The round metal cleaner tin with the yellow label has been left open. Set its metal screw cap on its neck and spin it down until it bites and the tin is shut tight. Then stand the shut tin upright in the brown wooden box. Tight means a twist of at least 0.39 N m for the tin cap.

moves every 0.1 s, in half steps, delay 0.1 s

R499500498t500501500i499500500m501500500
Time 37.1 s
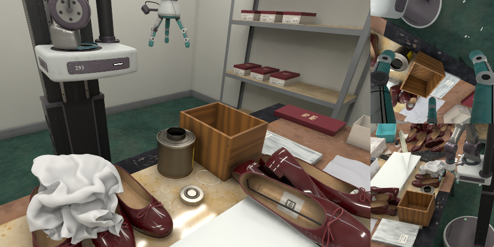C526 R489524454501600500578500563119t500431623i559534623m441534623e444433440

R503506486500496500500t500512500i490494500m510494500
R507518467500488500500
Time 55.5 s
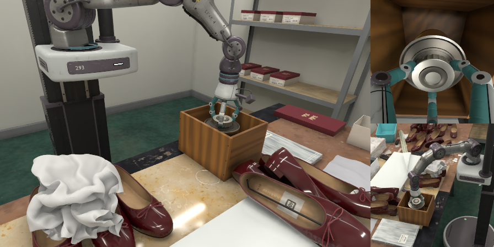C526 R536578418499600500402499478059t500465622i532519623m469518623e491486425

R497498499t500496500i504502500m496502500
R497494499t500483500i514508500m485509500
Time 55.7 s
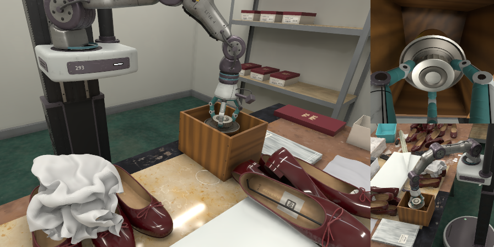C526 R536578418499600500402499478062t500463622i534520623m467519623e491486425

R497480499t500481500i516509500m483510500
R497464499t500486500i511506500m488507500
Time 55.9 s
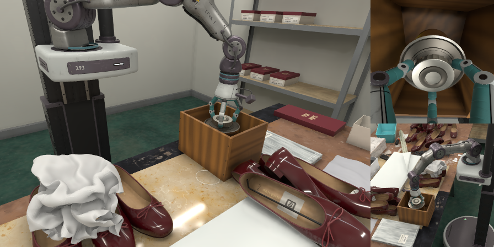C526 R536578418499600500402499478071t500458623i537521623m464521623e491486425

R498440501i504502500
R498422501t500500501
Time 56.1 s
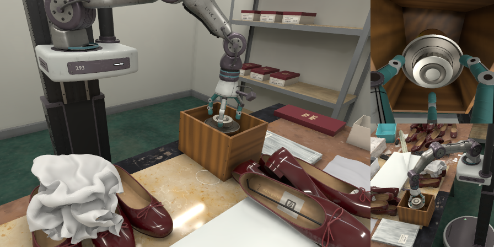C526 R536575418499600500402499478096t500445623i547527623m453527623e490483425

R498412501
R497414499
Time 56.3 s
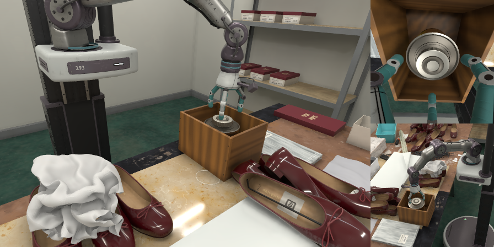C526 R536567418499600500402499478097t500445623i548528623m452528623e489478425

R497428499
R497448499
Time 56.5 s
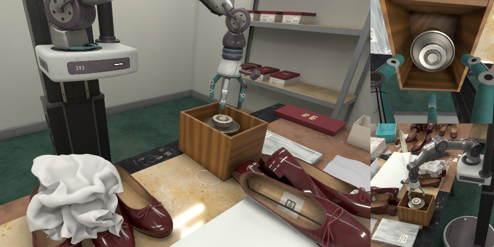C526 R536558418499600500402499478097t500445624i548527623m452528623e487473425

R497472499
R497488499
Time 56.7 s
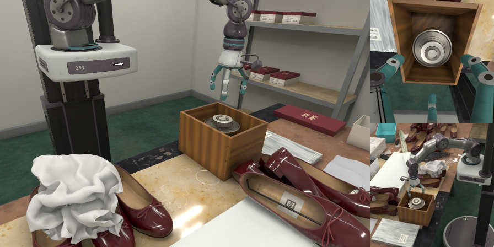C526 R536553418499600500402499478097t500445624i548527623m452528623e485470425

hold
hold
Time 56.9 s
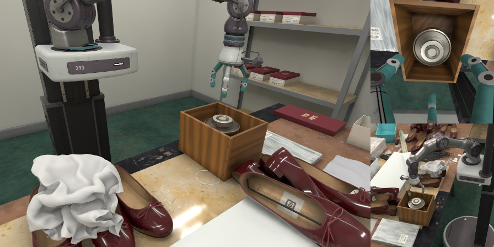C526 R536551418499600500402499478097t500445624i548527623m452528623e485469425

hold
hold
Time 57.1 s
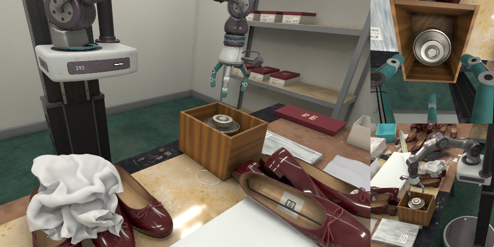C526 R536551418499600500402499478097t500445624i548527623m452528623e485469425

hold
hold
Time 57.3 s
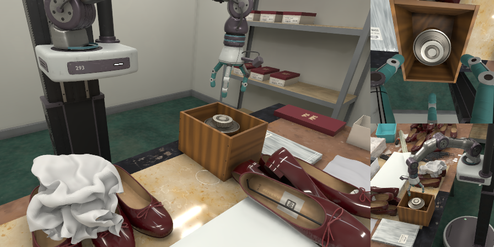C526 R536551418499600500402499478097t500445624i548527623m452528623e485469425

hold
hold
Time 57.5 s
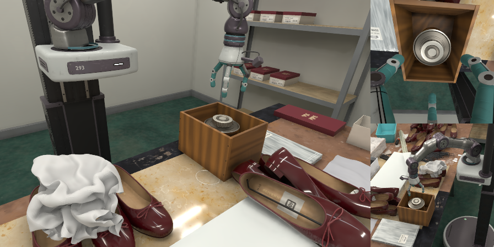C526 R536551418499600500402499478097t500445624i548527623m452528623e485469425

hold
hold
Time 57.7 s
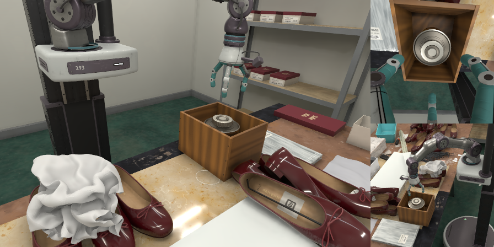C526 R536551418499600500402499478097t500445624i548527623m452528623e485469425

done
